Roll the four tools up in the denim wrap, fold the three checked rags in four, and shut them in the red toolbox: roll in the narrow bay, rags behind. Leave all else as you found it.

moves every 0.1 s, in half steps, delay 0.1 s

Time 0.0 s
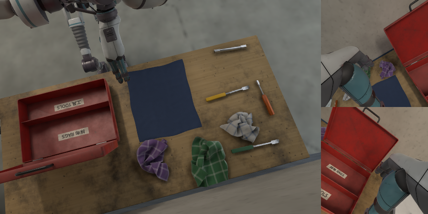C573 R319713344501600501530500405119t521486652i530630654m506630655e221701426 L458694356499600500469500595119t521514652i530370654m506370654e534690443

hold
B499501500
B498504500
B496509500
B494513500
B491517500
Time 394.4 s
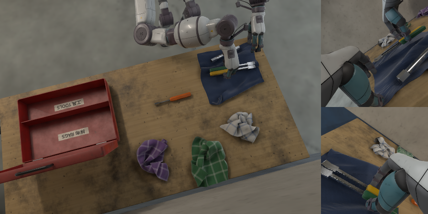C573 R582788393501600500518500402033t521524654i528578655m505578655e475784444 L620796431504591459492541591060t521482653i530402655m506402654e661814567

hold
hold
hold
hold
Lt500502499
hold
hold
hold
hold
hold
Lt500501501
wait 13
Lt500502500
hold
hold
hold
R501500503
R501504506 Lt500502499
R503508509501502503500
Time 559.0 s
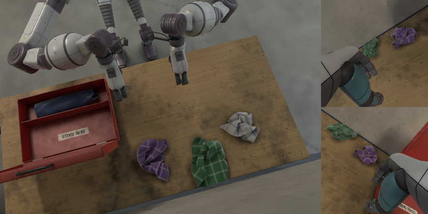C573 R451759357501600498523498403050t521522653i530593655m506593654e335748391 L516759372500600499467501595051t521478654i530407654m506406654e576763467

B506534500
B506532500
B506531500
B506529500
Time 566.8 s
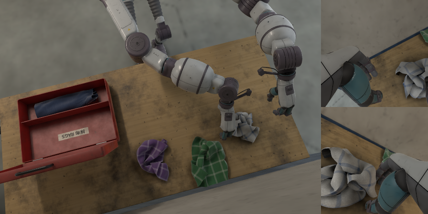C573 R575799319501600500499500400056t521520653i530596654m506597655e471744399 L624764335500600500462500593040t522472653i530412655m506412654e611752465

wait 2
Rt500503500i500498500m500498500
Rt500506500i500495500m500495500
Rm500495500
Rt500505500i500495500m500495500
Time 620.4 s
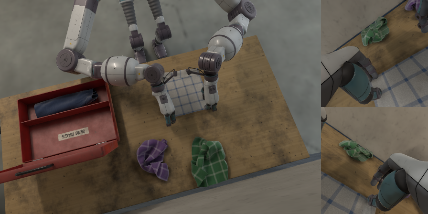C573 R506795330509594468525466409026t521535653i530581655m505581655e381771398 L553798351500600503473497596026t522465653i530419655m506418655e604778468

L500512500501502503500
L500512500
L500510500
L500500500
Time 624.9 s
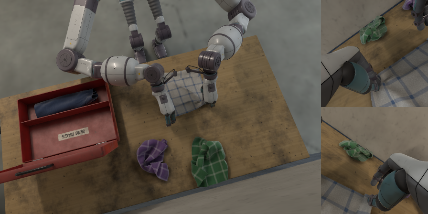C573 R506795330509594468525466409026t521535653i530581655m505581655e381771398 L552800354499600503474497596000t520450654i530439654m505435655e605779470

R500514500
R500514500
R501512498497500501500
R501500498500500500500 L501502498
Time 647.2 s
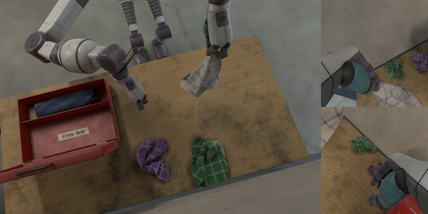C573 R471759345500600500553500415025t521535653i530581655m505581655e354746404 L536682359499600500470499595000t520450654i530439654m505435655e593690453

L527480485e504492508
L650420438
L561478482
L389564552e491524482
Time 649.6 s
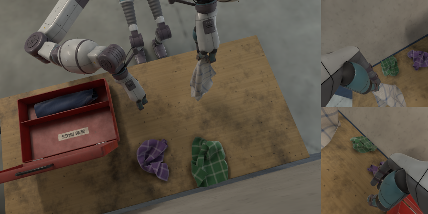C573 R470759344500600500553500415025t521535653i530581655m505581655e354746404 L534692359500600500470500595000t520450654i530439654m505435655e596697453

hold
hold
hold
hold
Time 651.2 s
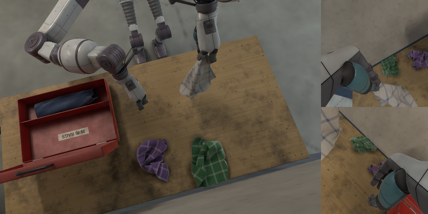C573 R470759344500600500553500415025t521535653i530581655m505581655e354746404 L534692359500600500470500595000t520450654i530439654m505435655e596697453

hold
hold
hold
hold
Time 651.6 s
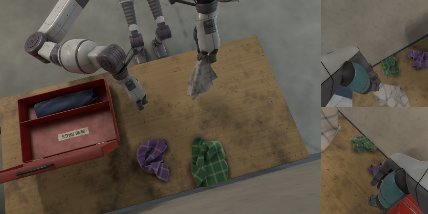C573 R470759344500600500553500415025t521535653i530581655m505581655e354746404 L534692359500600500470500595000t520450654i530439654m505435655e596697453

hold
hold
hold
hold
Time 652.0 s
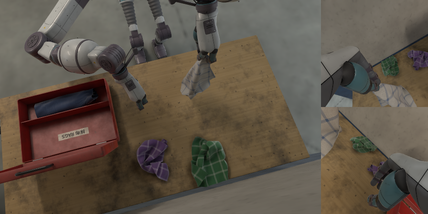C573 R470759344500600500553500415025t521535653i530581655m505581655e354746404 L534692359500600500470500595000t520450654i530439654m505435655e596697453

hold
hold
hold
hold
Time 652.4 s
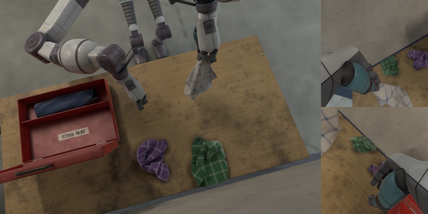C573 R470759344500600500553500415025t521535653i530581655m505581655e354746404 L534692359500600500470500595000t520450654i530439654m505435655e596697453

hold
hold
hold
hold
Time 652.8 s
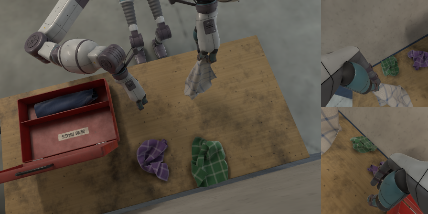C573 R470759344500600500553500415025t521535653i530581655m505581655e354746404 L534692359500600500470500595000t520450654i530439654m505435655e596697453

hold
hold
hold
hold
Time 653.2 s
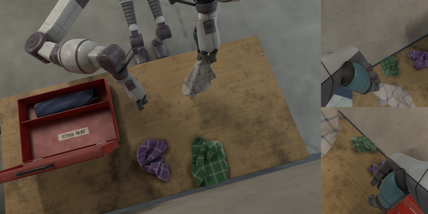C573 R470759344500600500553500415025t521535653i530581655m505581655e354746404 L534692359500600500470500595000t520450654i530439654m505435655e596697453

hold
hold
hold
hold
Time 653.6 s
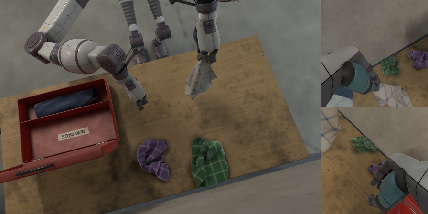C573 R470759344500600500553500415025t521535653i530581655m505581655e354746404 L534692359500600500470500595000t520450654i530439654m505435655e596697453

hold
hold
hold
hold
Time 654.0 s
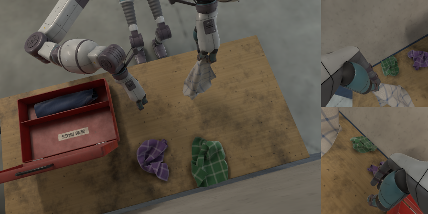C573 R470759344500600500553500415025t521535653i530581655m505581655e354746404 L534692359500600500470500595000t520450654i530439654m505435655e596697453

hold
hold
hold
hold
hold
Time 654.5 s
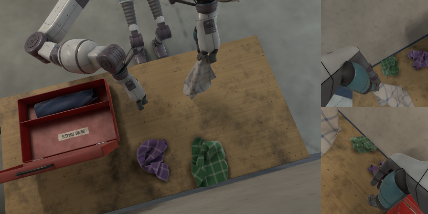C573 R470759344500600500553500415025t521535653i530581655m505581655e354746404 L534692359500600500470500595000t520450654i530439654m505435655e596697453

hold
hold
hold
hold
hold
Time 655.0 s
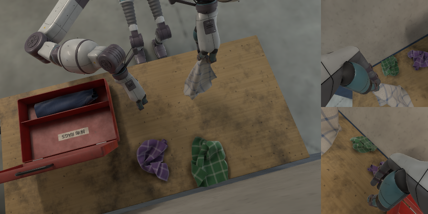C573 R470759344500600500553500415025t521535653i530581655m505581655e354746404 L534692359500600500470500595000t520450654i530439654m505435655e596697453

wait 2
R499500502 L498500496500504500500
R496500502 L495500489500508500500
R492500502500498500500 L492502480500516500500
R488500504 L489504473500524500500
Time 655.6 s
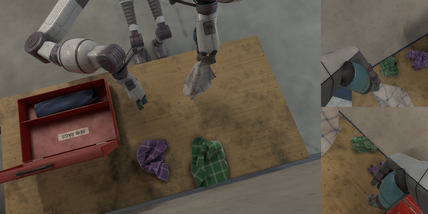C573 R470759345500600500553500415025t521535653i530581655m505581655e354746404 L533692358500600500474500596000t520450654i530439654m505435655e596697453

R485500504500498500500 L488504465500530500500
R482500505500496500500 L486504461500534500500
R481500504 L485504458500536500500
R481502506501496498500 L485506458497536501500
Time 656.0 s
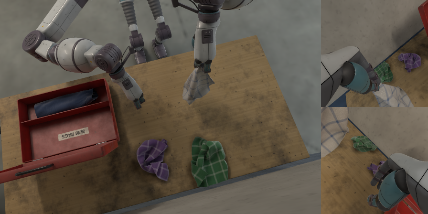C573 R466759346500600500555500417025t521535653i530581655m505581655e351746406 L531693351500600501495499600000t520450654i530439654m505435655e593700450

R482500505 L485506458497536501500e480508479
R482500505500496500500 L485504458500536500500e478506482
R483498507 L485506458500536500500
R483502507500496500500 L484510460499536502500
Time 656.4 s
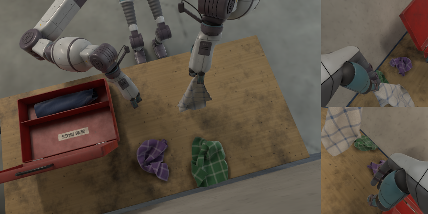C573 R463759347500600500557500418025t521535653i530581655m505581655e348746408 L528693342500600500521500598000t520449654i530439654m505435655e589702445

R484502506500496500500 L487516459496534502500
R485502504500496500500 L487518462496534502500
R487502505500496500500 L487520462496536502500
R487502508500496500500 L487520462496536502500
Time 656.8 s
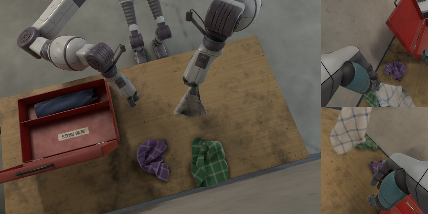C573 R460759348500600500559500420025t521535653i530581655m505581655e344746410 L525697334499600498545502589000t520449654i530439654m505435655e583705440

R487504508500496500500 L487522462496536502500
R485504507500496500500 L486522464496534502500
R485502507500496500500 L487526466496534502500
R488502506501494498500 L489528473496532502500
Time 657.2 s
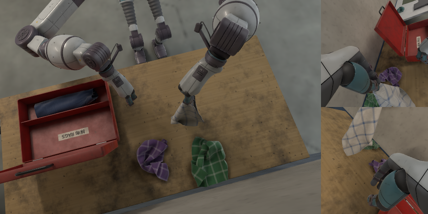C573 R457760349500600499562500421025t521535653i530581655m505581655e341746413 L522701326497600496566505575000t520449654i530439654m505435655e576708435

R492502504 L494536491499524502500
R493504503500496500500 L500546510500516500500e516526501
R498504503 L507556529501512498500
R501504503500496500500 L512562542501508498500
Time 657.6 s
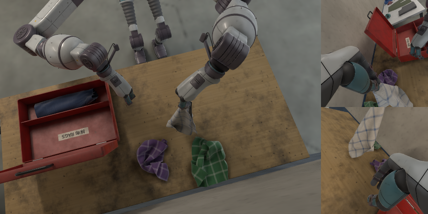C573 R455761350500600499564499423025t521535653i530581655m505581655e339746415 L521709325496600496577506563000t520449654i530439654m505435655e573713432

R502506501502496501500 L512568550504504498500
R501506498502496501500 L512566550
R506504499500496500500 L511564551
R507504500 L513562555503498499500
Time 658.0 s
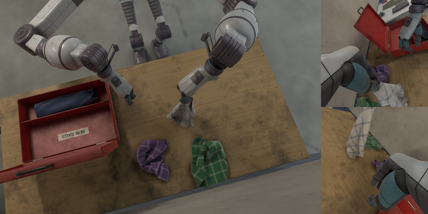C573 R455762350500600500566500425025t521535653i530581655m505581655e339746415 L523723335497600497579504561000t520449654i530439654m505435655e584724438

R509504501500498500500 L515562559e558546543
R509504501500498500500 L515560559503496499500
R509504501500498500500 L515562556503496499500
R507504500500498500500e501496498 L515560556
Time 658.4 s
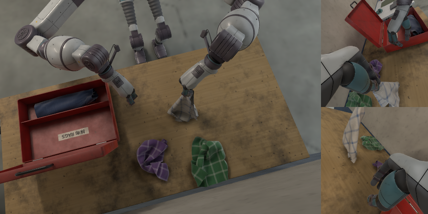C573 R457763351500600500568500426025t521535653i530581655m505581655e340747414 L527737348499600498577503563000t520449654i530439654m505435655e598737448

R507504500500498500500 L515560556503498499500
R507502500500498500500 L515560556503496499500
R509504501500496500500 L513560558
R509506501 L515560556503498499500
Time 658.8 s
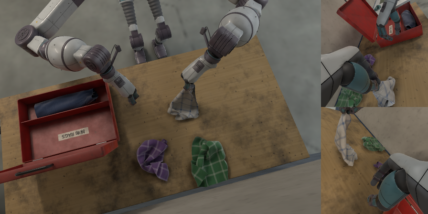C573 R459763351500600500569500427025t521535653i530581655m505581655e341747414 L529748358499600498576501565000t520449654i530439654m505435655e605743456

R512506501500498500500 L516560557503496499500
R516506501500498500500 L517558560501494498500e541528560
R523506501500496500500 L518554561501494498500e542524563
R529506503 L520550562502492501500e541522567
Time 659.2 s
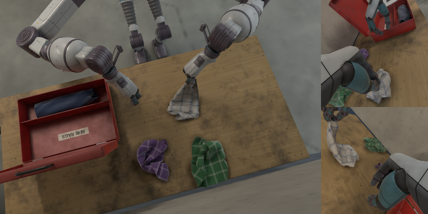C573 R461764351500600500570500429025t521535653i530581655m505581655e342747412 L532760371501600499574500567000t520449654i530439654m505435655e613751467

R532506503500498500500 L522550564502492501500
R532506503500498500500 L523550565502490501500
R532508503500496500500 L522550566502490501500
R532508503 L521548565502490501500
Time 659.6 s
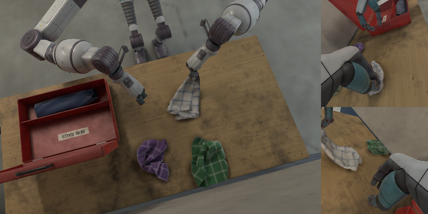C573 R468766351500600500572500430025t521535653i530581655m505581655e346749409 L537770384500600499569500572000t520449654i530439654m505435655e621755481

R535508502500498500500 L521548565502490501500
R534506504500498500500 L522548564500490500500
R530506502 L521546558500492500500
R525506503500498500500 L516538550500492500500
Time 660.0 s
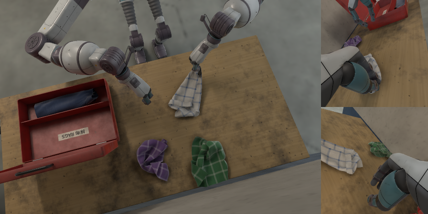C573 R475767352500600500573500431025t521535653i530581655m505581655e353751405 L541781398500600499564501577000t520449654i530439654m505435655e628759501

R517504500500498500500 L511528537502494501500
R512502501500498500500 L507516522
L503508509
R502502501
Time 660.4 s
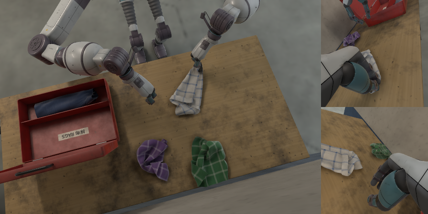C573 R478768352500600500574500432025t521535653i530581655m505581655e355751404 L543785404500600499561501579000t520449654i530439654m505435655e630760507

hold
hold
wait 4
L497500501
hold
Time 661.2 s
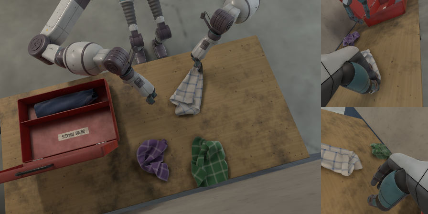C573 R478768352500600500574500432025t521535653i530581655m505581655e355751404 L543785404500600500561500579000t520449654i530439654m505435655e630760507

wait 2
Rt500498500i500503500m500500499
Rt500488502i499515502m501489491
Rt500472502i496528502m502477472
Rt500461500i494539499m502475454
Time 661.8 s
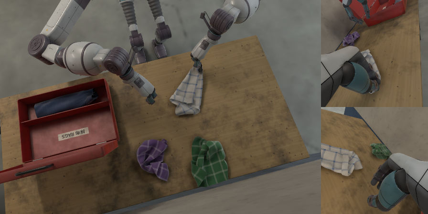C573 R478768352500600500574500432029t521532654i530585655m506578652e355751404 L543785404500600500561500579000t520449654i530439654m505435655e630760507

Rt500463497i493534496m503486456
Rm502495471
Rm500498487
Rm500499493
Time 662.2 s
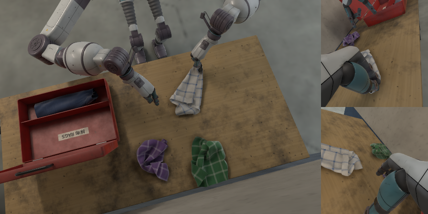C573 R478768352500600500574500432083t521488652i522629653m509554599e355751404 L543785404500600500561500579000t520449654i530439654m505435655e630760507

Rm500501495
R503500499t500507501i500497501
R507502500t500510501i499494502
R514502500500502500500t500512501i499491502e510494492
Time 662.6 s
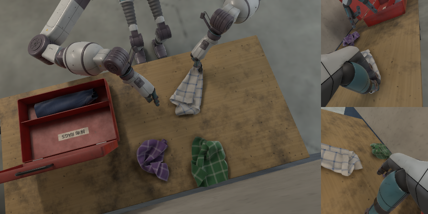C573 R478768352500600500574500432083t521488652i522629653m509554593e355751404 L543785404500600500561500579000t520449654i530439654m505435655e630760507

R524504500500504500500t500511500i500490501 Le503492502
R534504499500506500500t500511500i500489500
R542506502500506500500t500511500
R545508502500508500500t500511500i500494499 L500500500
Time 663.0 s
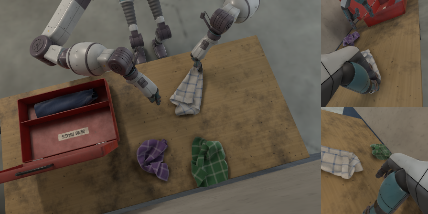C573 R483768352500600500572500431061t521503653i521615656m509554593e359751402 L543785404500600500561500579000t520449654i530439654m505435655e631759507

R546508500499508502500t500512500i500493500
R546508500499508502500t500511500i500490500
R548506501498506499500t500510500i500489500
R545508502498508499500t500508500i500489500
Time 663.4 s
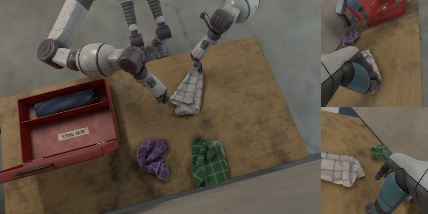C573 R492770353500600500568500427043t521517653i521606655m509554593e367752398 L543785404500600500561500579000t520449654i530439654m505435655e631759507

R545508502500508500500t500508500i500489500
R545508502500508500500t500508500i501489500e540498484
R546506500500506500500t500509500i501489500
R545506502498506499500t500508500i501489500
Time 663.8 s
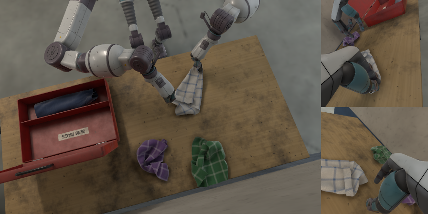C573 R501772353500600500564500423026t521527653i522592655m509554593e376753394 L543785404500600500561500579000t520449654i530439654m505435655e630759507

R545508502500508500500t501505499i501492499m500500499
R545508502500508500500t500499500i500499500m499500500
R546506500500508500500t500501500i500499500
R545508502497506501500t500507498i501492498m500500499
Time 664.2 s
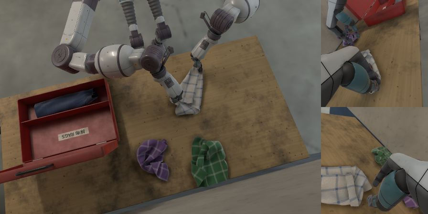C573 R511773353500600501560501420013t522534653i523582654m509554593e385753392 L543785404500600500561500579000t520449654i530439654m505435655e630759507

R545510502497506501500t500501500i500499500m501500500
R545512502500508500500t500503500i500498500e543500491
R543514501500508500500t501508498i501493498m500500497e540496491
R540516501500508500500t500498501i500502501m499500500e541502494
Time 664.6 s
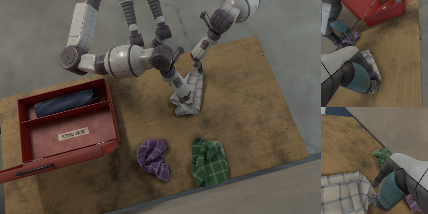C573 R520775354500600500556500417010t521536653i523580654m509554593e394754389 L543785404500600500561500579000t520449654i530439654m505435655e631759507

R538520502500508500500
R537524503500510500500m500500502
R537526503502510501500
R537528503502510501500
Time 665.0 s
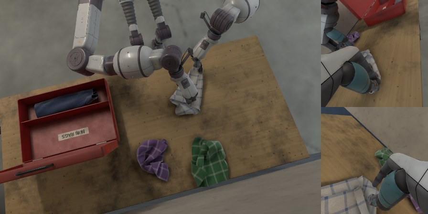C573 R529780354499600501550501413012t521535654i523581655m508554593e405756388 L543785404500600500561500579000t520449654i530439654m505435655e630759507

R536528501500508500500
R533532501500510500500
R535530502502510501500
R532530503502510501500
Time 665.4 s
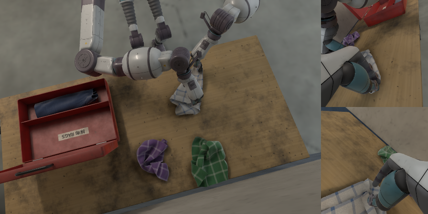C573 R535785354499600502545502411013t521534654i523581655m509554593e411758388 L543785404500600500561500579000t520449654i530439654m505435655e630759507

R529526503500508500500e532504500 L500500500500498500500
R523522501500506500500
R516512501500504500500 L500500500
R507506500
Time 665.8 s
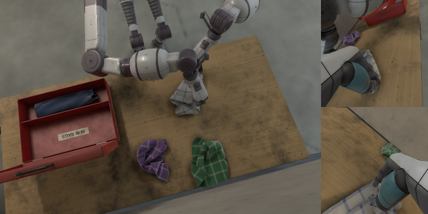C573 R541790355499600503539503408013t521534654i523581655m509554593e418760389 L543785404500600500561500579000t520449654i530439654m505435655e630759507

hold
R500502500
hold
hold
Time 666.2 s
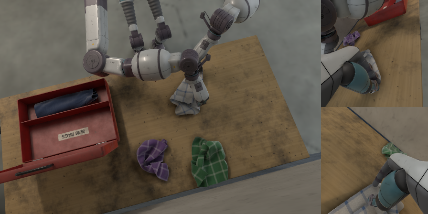C573 R542791355499600503538503408013t521534654i523581655m509554593e419760389 L543785404500600500561500579000t520449654i530439654m505435655e631759507

R500502500500502500500
R502506501500506500500
R502512501498510499500
R504516501496514499500
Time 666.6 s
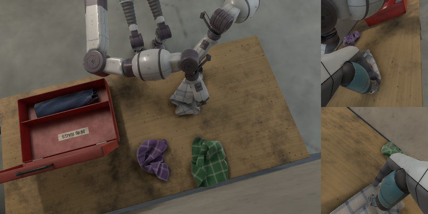C573 R542792355499600503536503407013t521534654i523581655m509554593e419760389 L543785404500600500561500579000t520449654i530439654m505435655e631759507

R504520501496516499500
R504520501496516499500
R502516501497514501500
R502510501
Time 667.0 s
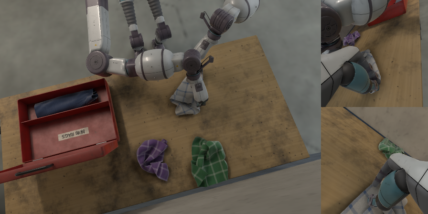C573 R543796355500600500526500403013t521534654i523581655m509554593e421763390 L543785404500600500561500579000t520449654i530439654m505435655e631759507

R500504500500504500500
R500502500
hold
hold
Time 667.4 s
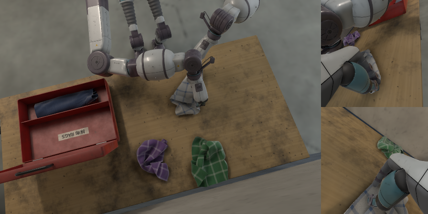C573 R543797355500600500523500403013t521534654i523581655m509554593e422764390 L543785404500600500561500579000t520449654i530439654m505435655e631759507

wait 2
R500502500
R498506499
R498510499
R498512499
